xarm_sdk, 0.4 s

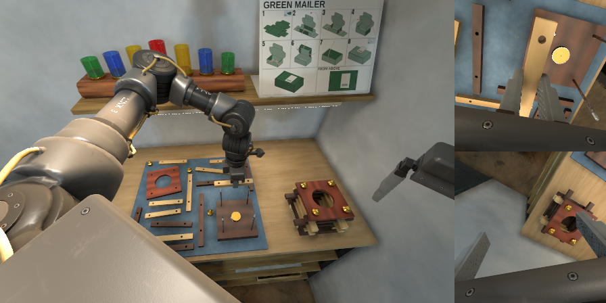R 404 -157 468, 0 0 -100, 19 98 0, 110. L 476 230 184, 1 0 -100, -80 -60 -1, 19. Base. Head 32 46. Camera 119 42 762, 59 37 -72, 53 -85 0
right.set_servo_cartesian([403.5, -156.7, 467.9, 179.9, 0.0, 168.8])
right.set_gripper_position(850)
left.set_servo_cartesian([475.9, 229.9, 184.0, -179.6, -0.1, -53.3])
left.set_gripper_position(146)
base.move(0.0, 0.0, 0.0)
head.move(31.8, 45.8)

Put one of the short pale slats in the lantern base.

right.set_servo_cartesian([403.8, -156.5, 468.0, 179.9, 0.0, 168.8])
left.set_servo_cartesian([471.8, 217.8, 185.8, -179.9, -0.1, -53.2])
left.set_gripper_position(85)
